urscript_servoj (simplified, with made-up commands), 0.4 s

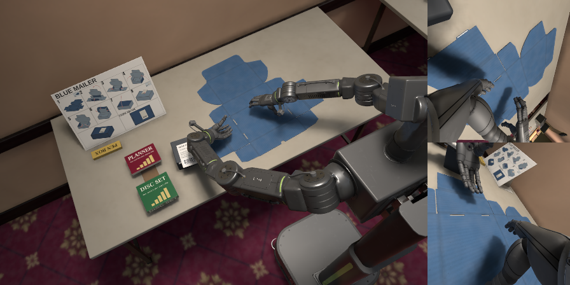R joints 64 7 -92 56 58 -36 21, 608 48 818, -1 0 -100, 78 63 -1, 81, tips 12 -31 89, 18 110 90, 3 111 91, -11 111 88, -26 105 70. L joints 50 36 -62 37 140 -67 63, 610 232 881, 21 -96 19, -20 15 97, 81, tips 13 26 94, 17 -105 95, 3 -105 96, -11 -105 93, -24 -99 77. Torso joints 771. Base. Camera -138 546 2112, 48 -15 -87, -43 -90 -9
right: servoj([1.1200, 0.1281, -1.5996, 0.9696, 1.0126, -0.6353, 0.3622])
right: rq_move(0)
right: set_thumb([0.012, -0.031, 0.089])
right: set_index([0.018, 0.110, 0.090])
right: set_middle([0.003, 0.111, 0.091])
right: set_ring([-0.011, 0.111, 0.088])
right: set_little([-0.026, 0.105, 0.070])
left: servoj([0.8674, 0.6299, -1.0836, 0.6374, 2.4447, -1.1663, 1.1003])
left: rq_move(0)
left: set_thumb([0.013, 0.026, 0.094])
left: set_index([0.017, -0.105, 0.095])
left: set_middle([0.003, -0.105, 0.096])
left: set_ring([-0.011, -0.105, 0.093])
left: set_little([-0.024, -0.099, 0.077])
set_torso([0.771])
set_base([0.000, 0.000, 0.0000])

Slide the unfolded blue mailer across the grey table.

right: servoj([1.0136, 0.0014, -1.5794, 0.6743, 1.1173, -0.4944, 0.1436])
right: set_index([0.018, 0.109, 0.090])
right: set_middle([0.003, 0.110, 0.091])
right: set_ring([-0.011, 0.111, 0.087])
right: set_little([-0.026, 0.106, 0.069])
left: set_thumb([0.013, 0.017, 0.100])
left: set_index([0.017, -0.084, 0.105])
left: set_middle([0.003, -0.085, 0.105])
left: set_ring([-0.011, -0.085, 0.102])
left: set_little([-0.024, -0.082, 0.088])
set_base([0.000, 0.000, -0.0002])
